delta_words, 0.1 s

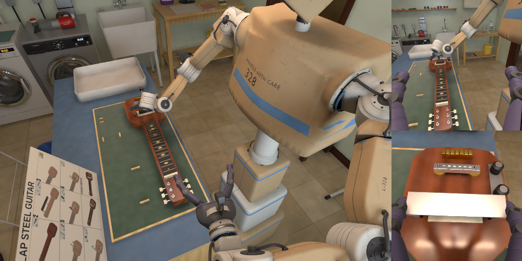R -281 782 955, -28 67 68, 93 0 38, 124, tips 0 -71 146, 0 69 147. L 19 517 343, -22 7 97, 97 0 22, 126, tips 0 75 146, 0 -74 147. Base. Camera 888, 0 71 70, 100 1 0

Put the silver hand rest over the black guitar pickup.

R right 1 down 5 away 1 tipaway 0 close 14t500522505i500459505 L right 0 tipaway 0 B500500500
